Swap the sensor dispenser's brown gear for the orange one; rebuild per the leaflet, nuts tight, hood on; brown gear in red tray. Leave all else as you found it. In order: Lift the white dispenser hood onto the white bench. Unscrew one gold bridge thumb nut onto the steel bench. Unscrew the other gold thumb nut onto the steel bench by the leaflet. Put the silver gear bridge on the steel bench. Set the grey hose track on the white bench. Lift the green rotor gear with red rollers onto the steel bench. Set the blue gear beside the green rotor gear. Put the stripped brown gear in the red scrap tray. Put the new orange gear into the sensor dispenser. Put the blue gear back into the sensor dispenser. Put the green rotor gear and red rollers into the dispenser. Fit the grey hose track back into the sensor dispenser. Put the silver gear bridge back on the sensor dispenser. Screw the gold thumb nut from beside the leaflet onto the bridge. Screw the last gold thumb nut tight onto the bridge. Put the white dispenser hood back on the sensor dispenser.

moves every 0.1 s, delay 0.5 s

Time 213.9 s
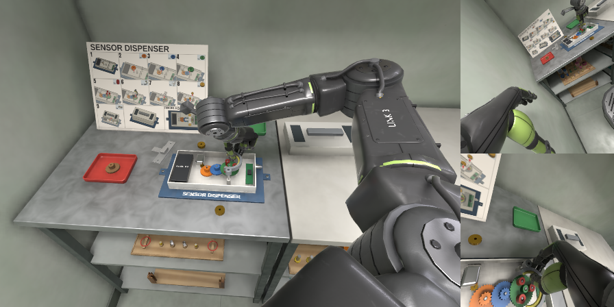C546 R506614362502600499562500578005t515536624i524557625m506557625r490543556l478542551e563548338 L379563215500600501508501400096t515512623i521394624m504394625r487393622l472396602e394573149 E464545

R501501500
hold
hold
hold
hold
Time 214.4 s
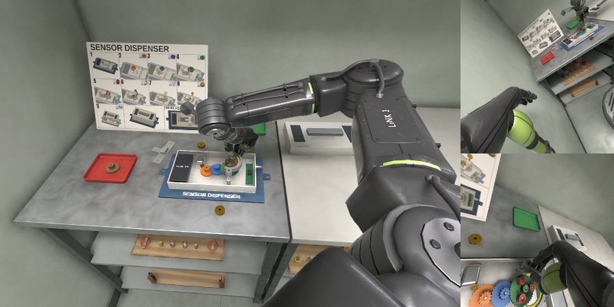C546 R506614362502600499562500578005t515536624i524557625m506557625r490543556l478542551e563548338 L379563215500600501508501400096t515512623i521394624m504394625r487393622l472396602e394573149 E464545

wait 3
R501497500
R501496500
R501495499
R501496499
Rt500514496i498491497
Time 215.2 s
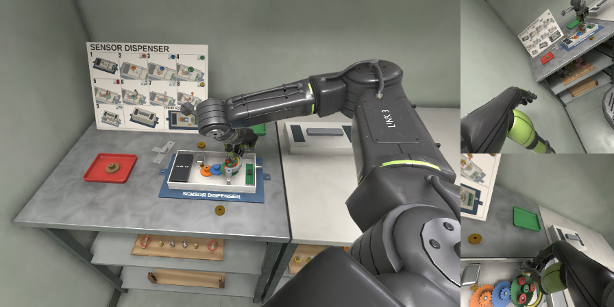C546 R506615362502600499562500578005t515536624i524557625m506557625r490543556l478542551e563548338 L379563215500600501508501400096t515512623i521394624m504394625r487393622l472396602e394573149 E464545

R502501500
R502502500
R501501500
hold
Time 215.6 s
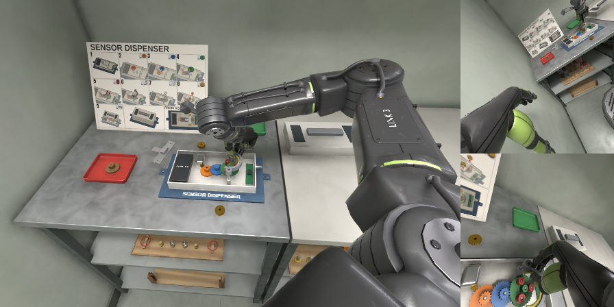C546 R506613362502600499562500578005t515536624i524557625m506557625r490543556l478542551e563548338 L379563215500600501508501400096t515512623i521394624m504394625r487393622l472396602e394573149 E464545

R500500499
R501500499
R501500499
R502500499
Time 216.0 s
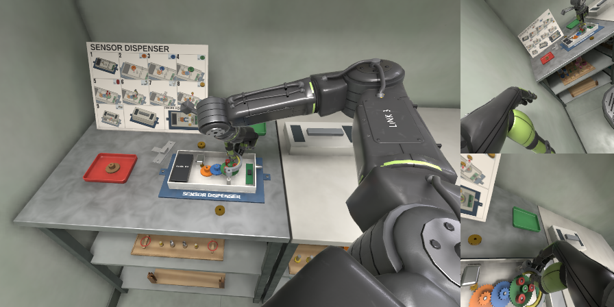C546 R507614362502600499562500578005t515536624i523556625m506556625r490543556l478542551e564548338 L379563215500600501508501400096t515512623i521394624m504394625r487393622l472396602e394573149 E464545

hold
R501501500
R501502500
hold
hold
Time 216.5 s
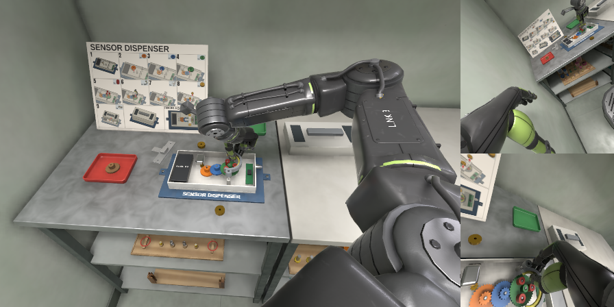C546 R506614362502600499562500578005t515536624i523556626m506557625r490543556l478542551e563548338 L379563215500600501508501400096t515512623i521394624m504394625r487393622l472396602e394573148 E464545

hold
R501505499
R501510499
R501510500
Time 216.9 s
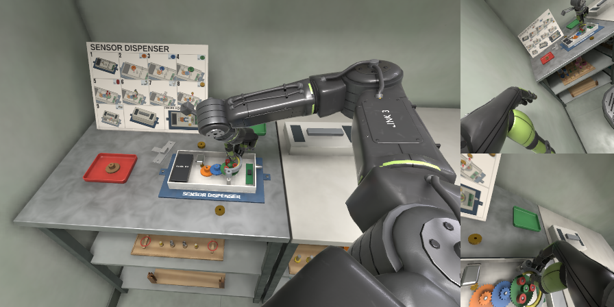C546 R506615362502600499562500578005t515536624i523556626m506557625r490543556l478542551e563549338 L379563215500600501508501400096t515512623i521394624m504394625r487393622l472396602e394573149 E464545

R501508500
hold
hold
hold
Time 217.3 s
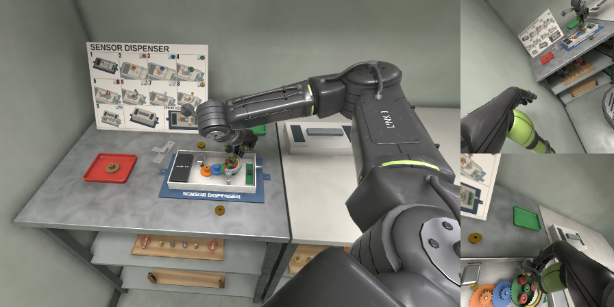C546 R506616362502600499562500578005t515536624i523556626m506557625r490543556l478542551e563549338 L379563215500600501508501400096t515512623i521394624m504394625r487393622l472396602e394573149 E464545

Rt501511496i499494498m500495498
R501500499t500504499i500498499m500498499
Rt500499500i500501500m500501500
Rt500497500i500503500m500503500
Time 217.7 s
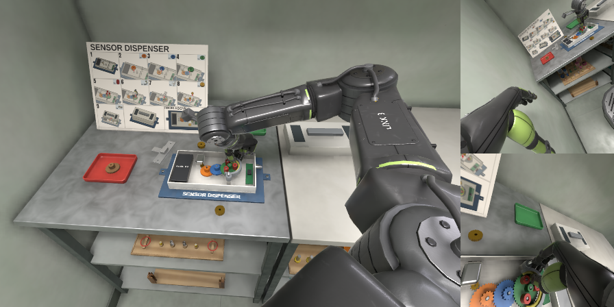C546 R506619362502600499562500578005t515536624i523556626m506557625r490543556l478542551e563550338 L379563215500600501508501400096t515512623i521394624m504394625r487393622l472396602e394573149 E464545

Rt500496500i499504500m500504500
hold
Rt500497500i500502500
Rt500496500
R501499500
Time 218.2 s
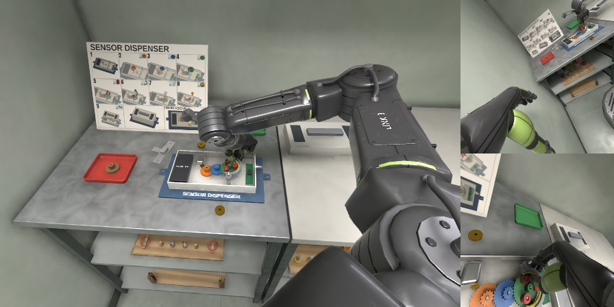C546 R506619362502600499562500578007t515535625i524557626m507558625r490543556l478542551e563551338 L379563215500600501508501400096t515512623i521394624m504394625r487393622l472396602e394573149 E464545

R501495500t499496501
R500490500t499496501
R500486500e500492500
R499484500500499500500t500499500e499491500
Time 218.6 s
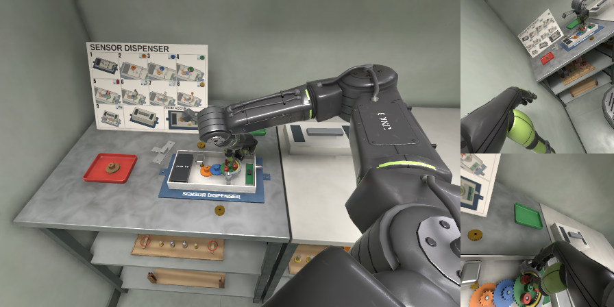C546 R506619362502600499562500578013t515533624i523561626m507561625r490543556l478542551e563551338 L379563215500600501508501400096t515512623i521394624m504394625r487393622l472396602e394573149 E464545

R494479502500494500500t500502500r500498504l501498503e499491500
R487476504500487500500t501502500l500499503e498491500
R475482509501476500500t501502500r500498507l500498505e495492501
R465492512501467500500r500500504l500499503e494493501
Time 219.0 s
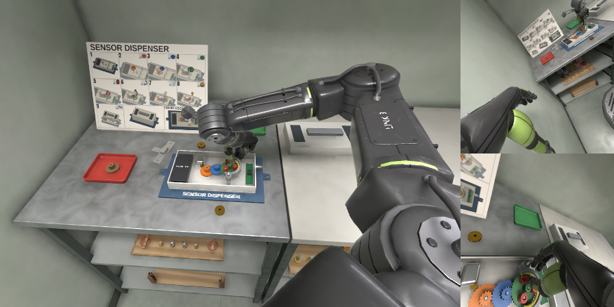C546 R506617362502600499562500578017t514530625i523562626m507562625r490543556l478542551e563550338 L379563215500600501508501400096t515512623i521394624m504394625r487393622l472396602e394573149 E464545

R460498513500463500500r500500502l500500503
R460498513500463500500r500500502l501500502
R459496514500462501500
R459499514500462501500r500500502l501500501e492499502
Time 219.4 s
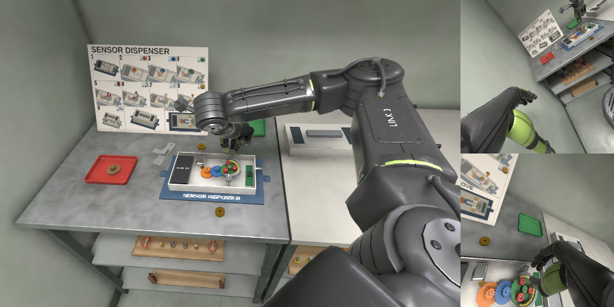C546 R502610363502600499551500586016t515531625i523562626m507562625r490541559l478541554e563547338 L379565215500600501508501400096t515512623i521394624m504394625r487393622l472396602e395574148 E464545

R460499514501462502500r500500502l500500501e490498502
R460498514501463502500
R460499514500463502500l500499501
R459498514500463502500
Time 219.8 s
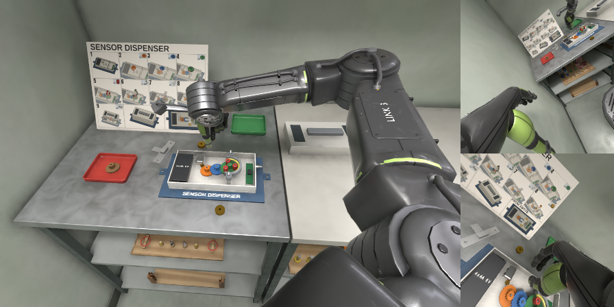C546 R485607369503600500498501600015t515531625i523562626m507562625r490541563l478540558e560544339 L379563215500600501508501400096t515512623i521394624m504394625r487393622l472396602e394573149 E464545

R463501514501465502500
R466504513501468502500
R472516510501474502500
R480533507500482502500
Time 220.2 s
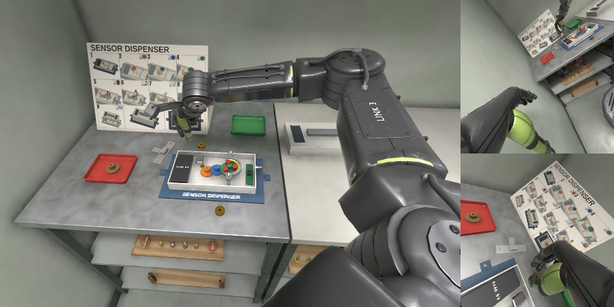C546 R469607375502600500451501587015t515531625i523562626m507562625r490541565l478540559e554544339 L379564215500600501508501400096t515512623i521394624m504394625r487393622l472396602e395573148 E464545

R490537504500490501500
R497528501e490513498
R501515500e497505499
hold
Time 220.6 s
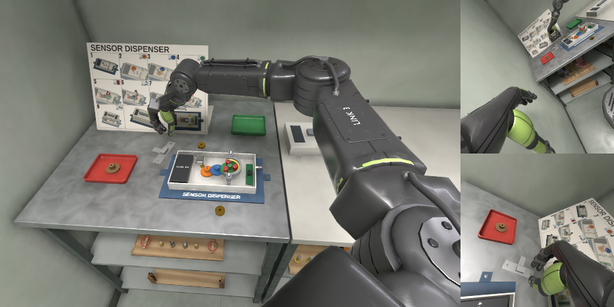C546 R451609381501600500411501546015t515531625i523562626m507562625r490541566l478539560e542548341 L379564215500600501508501400096t515512623i521394624m504394625r487393622l472396602e395573148 E464545

hold
hold
hold
Rt500496500i500505500m500505500
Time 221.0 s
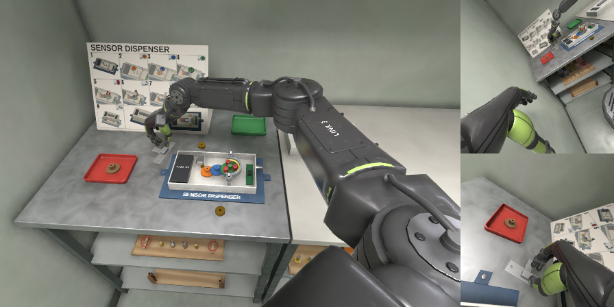C546 R447623382500600500406500534015t515531625i523562626m507562625r490541566l478539560e534558340 L379564215500600501508501400096t515512623i521394624m504394625r487393622l472396602e395573148 E464545

hold
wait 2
R501500499
R502502498500499500500
R503505497
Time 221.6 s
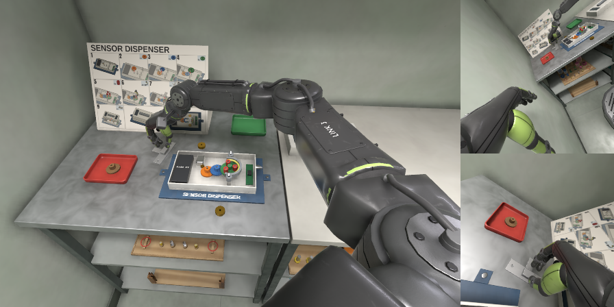C546 R447623383500600500406500534017t515531625i523563626m507563625r490541566l478539560e534559340 L379564215500600501508501400096t515512623i521394624m504394625r487393622l472396602e395573148 E464545

R502507497
R501508499
R501508500
R501506500
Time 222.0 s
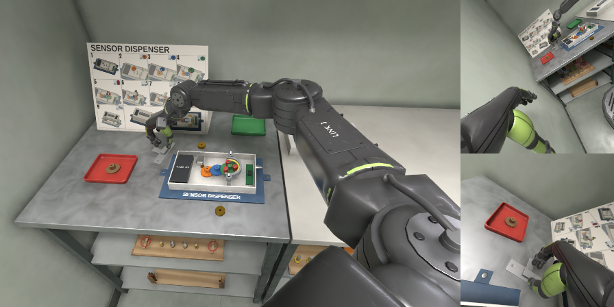C546 R447624382500600500406500534024t515528625i523566626m507566626r490541566l478539560e534559340 L379564215500600501508501400096t515512623i521394624m504394625r487393622l472396602e395573148 E464545

R501503499
hold
hold
Rt500503500i500498500m500498500
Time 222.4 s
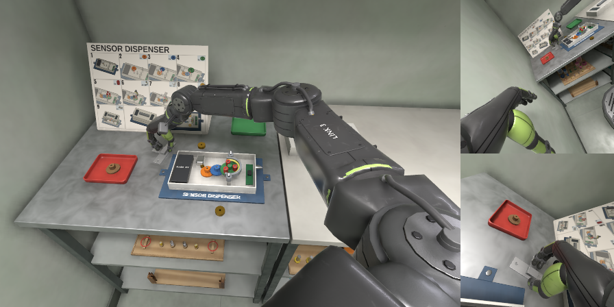C546 R447627382500600500406500533024t515528625i523566626m507566626r490541566l478539560e534560340 L379564215500600501508501400096t515512623i521394624m504394625r487393622l472396602e395573148 E464545

Rt500507500i500494500m500494500
hold
Rt500505500i500494500m500494500
Rt500501500i500498500m500499500
Rt500505498i500497499m499498499
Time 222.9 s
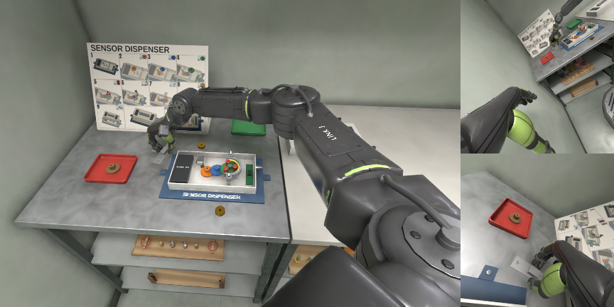C546 R447629382500600500406500533024t515528625i523566626m507566626r490541566l478539560e533561339 L379564215500600501508501400096t515512623i521394624m504394625r487393622l472396602e395573148 E464545

Rt501510496i499496498m499496497r500500497l501501498
Rt501513496i499494498m499494497
Rr500500497l501501497
R501497500t501511497m500495498r500500497
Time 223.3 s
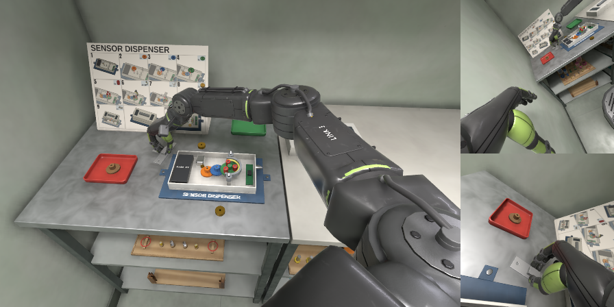C546 R447629382500600500406500533014t515533625i524561626m507561626r490541566l478539560e533561339 L379564215500600501508501400096t515512623i521394624m504394625r487393622l472396602e395573148 E464545

R501493500l500500498
R501482500r500500497l500500498
R502471500
R506462498500499500500r500501497l500501498
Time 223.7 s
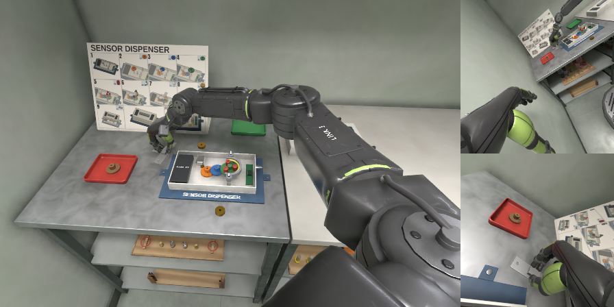C546 R447629382500600500406500533012t515534624i523560626m506561625r490541563l479540558e533561339 L379564215500600501508501400096t515512623i521394624m504394625r487393622l472396602e395573148 E464545

R511457495500498500500e515477503
R522463490500497500500i499494498r500501498l500501498
R535477484500495500500
R543491481500494500500r500501498l500501498
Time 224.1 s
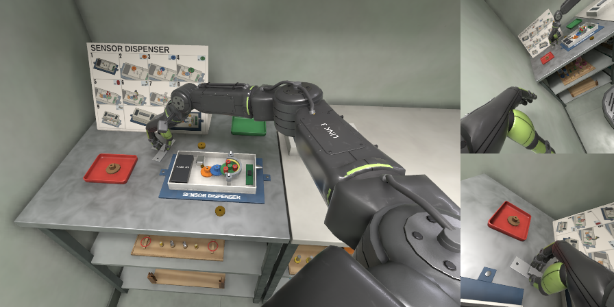C546 R447624382500600500406500533012t515534624i524560626m506561625r490541560l479540555e534560340 L379564215500600501508501400096t515512623i521394624m504394625r487393622l472396602e395573148 E464545

R546497480499494500500
R547501479499494500500
R547502478499493500500e546498488
R546502478500493500500
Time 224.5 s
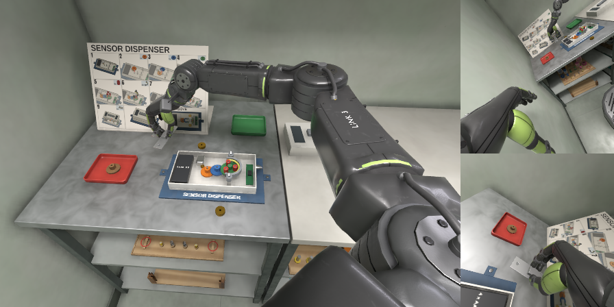C546 R452609379500600501405500531012t515534624i524560626m506561625r490541558l478541553e542551341 L379564215500600501508501400096t515512623i521394624m504394625r487393622l472396602e395573148 E464545

R546501479500494500500
R546502479499494500500
R546502479499493500500
R538504483500494499500
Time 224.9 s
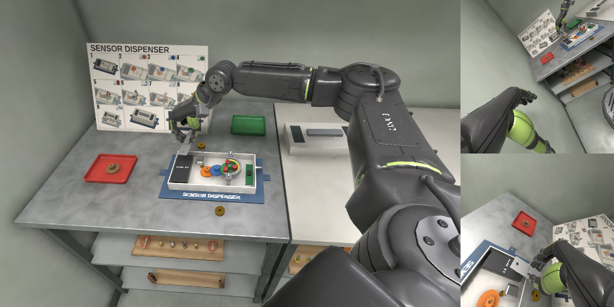C546 R473607370500600501402500521012t515534624i523560626m506561625r490542556l478542551e563551338 L379564215500600501508501400096t515512623i521394624m504394625r487393622l472396602e395573148 E464545

R525507489
R512507494499498500500
R504504498499499500500
hold
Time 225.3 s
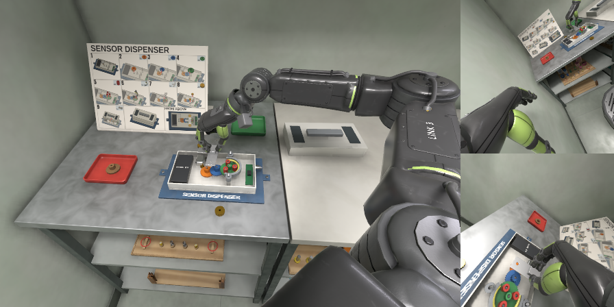C546 R492608360499600501401499512012t515534624i523560626m506561625r490542556l478542551e582551330 L379564215500600501508501400096t515512623i521394624m504394625r487393622l472396602e395573148 E464545

hold
hold
hold
hold
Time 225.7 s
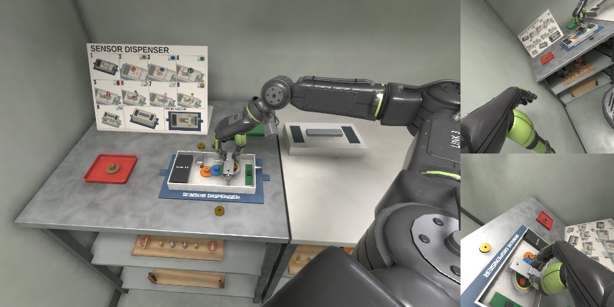C546 R501610356499600500400499507012t515534624i523560626m506561625r490542556l478542551e591551323 L379564215500600501508501400096t515512623i521394624m504394625r487393622l472396602e394573149 E464545

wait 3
R501501500500501501500
R501502499499501502500
R501503499
R500504500500500501500
R500504500
R500504500
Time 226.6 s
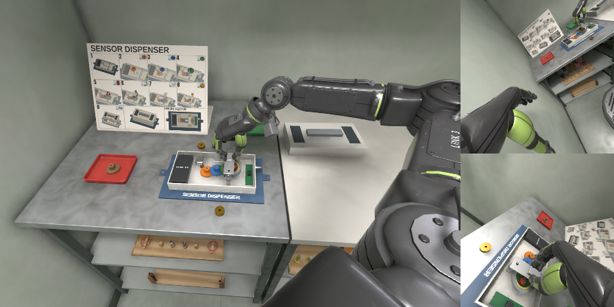C546 R501610356500600500400500507012t515534624i523560626m506561625r490542556l478542551e591551323 L379564215500600501508501400096t515512623i521394624m504394625r487393622l472396602e394573148 E464545

hold
hold
hold
hold
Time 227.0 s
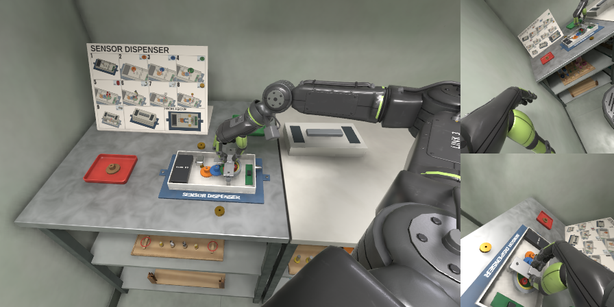C546 R502612356498600500400498508012t515534624i523560626m506561625r490542556l478542551e592552323 L379564215500600501508501400096t515512623i521394624m504394625r487393622l472396602e394573148 E464545

hold
R499499500
hold
hold
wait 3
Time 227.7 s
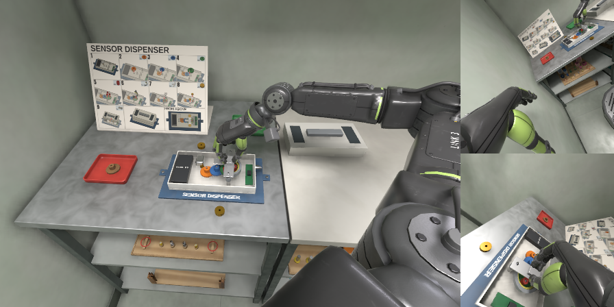C546 R501613356498600500400498508012t515534624i523560626m506561625r490542556l478542551e592552323 L379564215500600501508501400096t515512623i521394624m504394625r487393622l472396602e394573148 E464545

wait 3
R500501500
R500502500
R500503499
R500502499
R500501499
R499501499
R501501500
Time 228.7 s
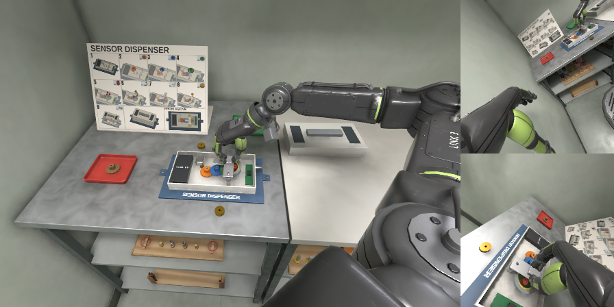C546 R501613356498600500400498508012t515534624i523560626m506561625r490542556l478542551e592552323 L379564215500600501508501400096t515512623i521394624m504394625r487393622l472396602e394573148 E464545

R502501502
R500502501
R497500500
R500500500
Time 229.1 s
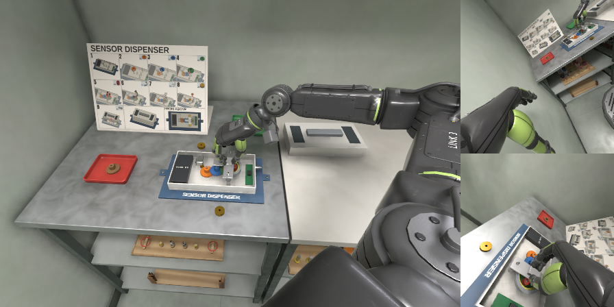C546 R501614355498600500400498508011t515534624i523560625m506561625r490542556l478542551e591552323 L379564215500600501508501400096t515512623i521394624m504394625r487393622l472396602e394573148 E464545

R503500500i499494498m500496499r500501500
R501500500
R497501500
R498501500
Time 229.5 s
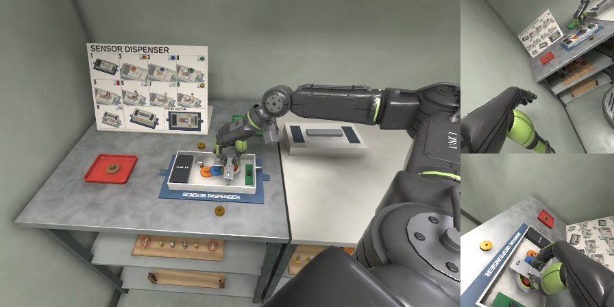C546 R501615356498600500400498508012t515534624i523560625m506561625r490542556l478542551e591553323 L379564215500600501508501400096t515512623i521394624m504394625r487393622l472396602e394574149 E464545

R501501500
hold
hold
hold
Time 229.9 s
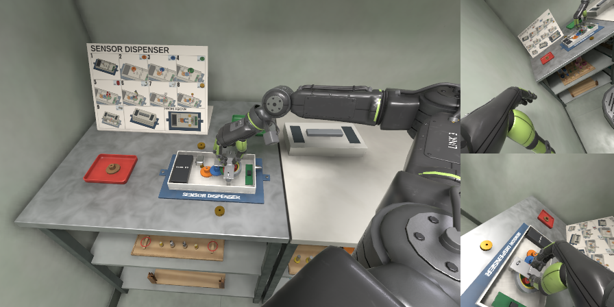C546 R502615356497600500400498508012t515534624i523560625m506561625r490543556l478542551e591553323 L379564215500600501508501400096t515512623i521394624m504394625r487393622l472396602e394573149 E464545

hold
hold
hold
hold
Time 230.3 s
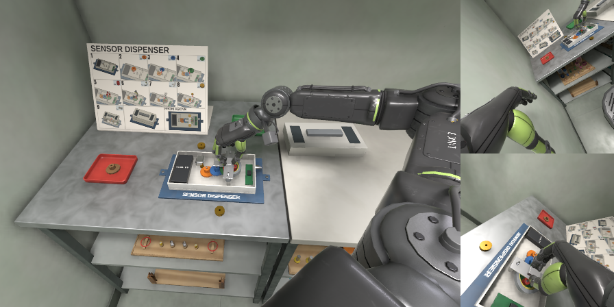C546 R501615356497600500400497508012t515533624i523560625m506560625r490543556l478542551e591553323 L379564215500600501508501400096t515512623i521394624m504394625r487393622l472396602e394573149 E464545

R501499500
R501497500
R500496500
R499496500
hold
R500500499
R499501499
R499502499
R501501500
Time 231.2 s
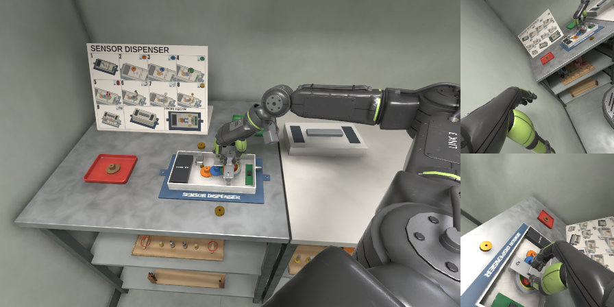C546 R501614355498600500400498508012t515533624i523560625m506560626r490543556l478542551e591552323 L379564215500600501508501400096t515512623i521394624m504394625r487393622l472396602e394573148 E464545

R502500501
R500501501
R497500500
R500500499
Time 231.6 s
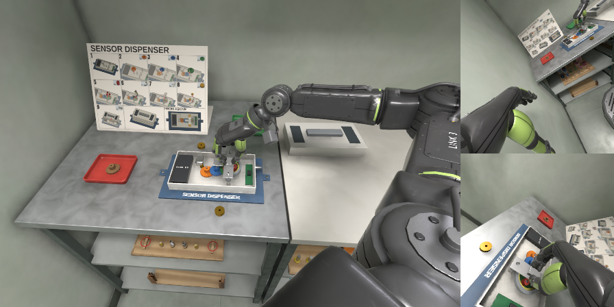C546 R501614355498600500400498508012t515533624i523560625m506560626r490543556l478542551e591553323 L379564215500600501508501400096t515512623i521394624m504394625r487393622l472396602e394573149 E464545

R503500499
R500500500
R497500501
R498501501
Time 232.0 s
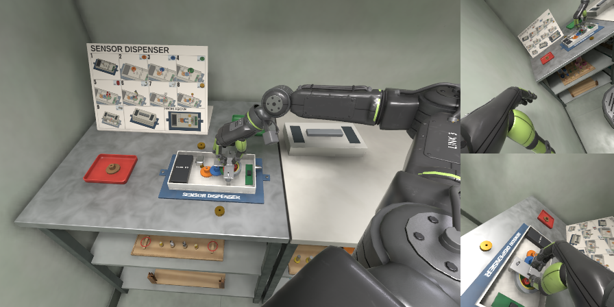C546 R501615355498600500400498508012t515533624i523560625m506560626r490543556l478542551e591553323 L379564215500600501508501400096t515512623i521394624m504394625r487393622l472396602e394573148 E464545

R501501500
hold
hold
hold
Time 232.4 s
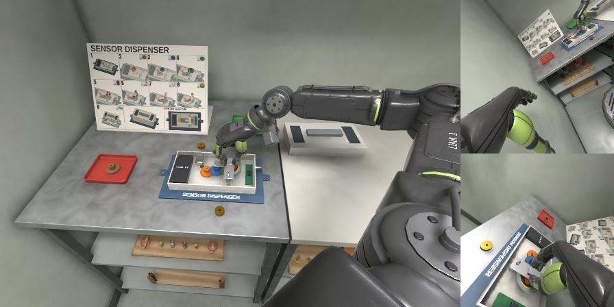C546 R501615355497600500400498508012t515533624i523560625m506560625r490543556l478542551e591553323 L379564215500600501508501400096t515512623i521394624m504394625r487393622l472396602e394573149 E464545

hold
hold
hold
hold
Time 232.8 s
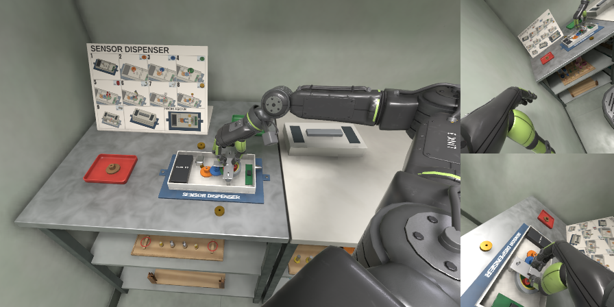C546 R501615355497600500400497508012t515533624i523560625m506560625r490543556l478542551e591553323 L379564215500600501508501400096t515512623i521394624m504394625r487393622l472396602e394573149 E464545

hold
Rt501510497i499496498m500497498
Rt500504499i500498499m500499499
Rt500499500i500501500m500501500
Rt500497500i500503500m500503500
Rt500495500i500505500m500505500
Rt500492500i500508500m500508500r500500503l500500502
Rr500499504l501498505
Rm500503500r500498507l501496504
Rt500499500r500499504l501498504
Rr499500503l500500503
Rr500500502l500501503
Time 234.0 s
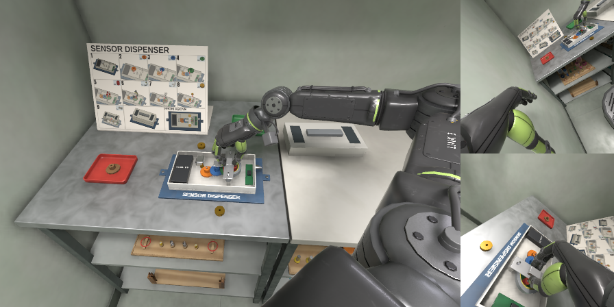C546 R501616355498600500400498508018t515530624i523563625m507564625r490543556l478542551e591553323 L379564215500600501508501400096t515512623i521394624m504394625r487393622l472396602e394573148 E464545

R500495500r500500502l500500502
R500490500
R501486500r500499501
R500486501
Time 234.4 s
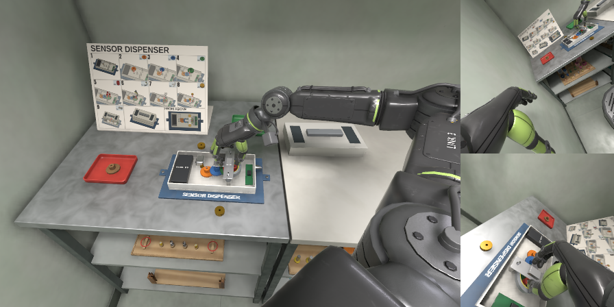C546 R501616355498600500400498508030t514524624i523569625m507569625r490541562l479539556e591553323 L379564215500600501508501400096t515512623i521394624m504394625r487393622l472396602e394573149 E464545

R493488509500502500500r500499501
R484492520500505500500e483496514
R477495530500507499500
R472496536500508499500
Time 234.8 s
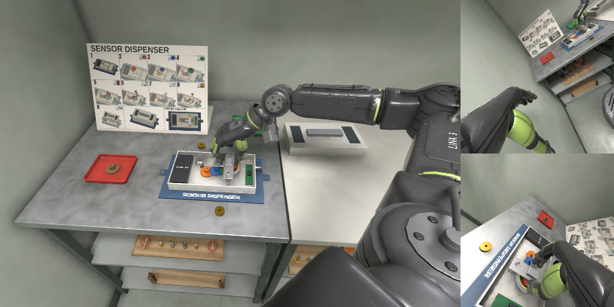C546 R501614355497600500400498508030t514524624i523570625m507569625r490541565l478539559e591552323 L379564215500600501508501400096t515512623i521394624m504394625r487393622l472396602e394573148 E464545

R470497538500509499500
R471498537500509499500
R472504536500508500500e462500516
R474512533501508500500
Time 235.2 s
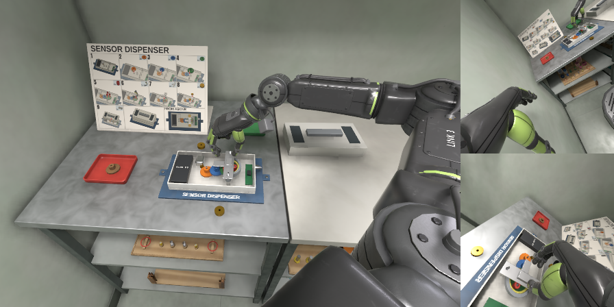C545 R498609360498600500401498512030t514524624i523570625m507569625r490540566l478539559e588551326 L379564215500600501508501400096t515512623i521394624m504394625r487393622l472396602e394573149 E464545

R482524524501506500500
R491535512501503500500
R498531505
R501521501
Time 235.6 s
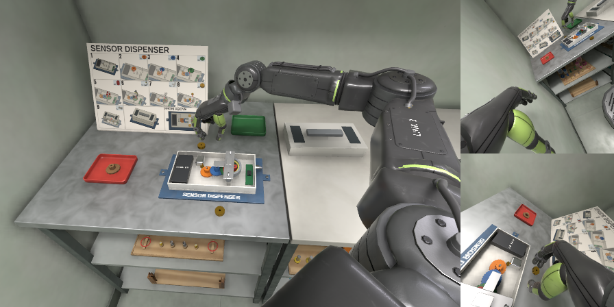C546 R486608376499600499403500524030t514524624i523570625m507569625r490540566l478539559e573551334 L379564215500600501508501400096t515512623i521394624m504394625r487393622l472396602e395573148 E464545

R501510499
hold
hold
R501499500
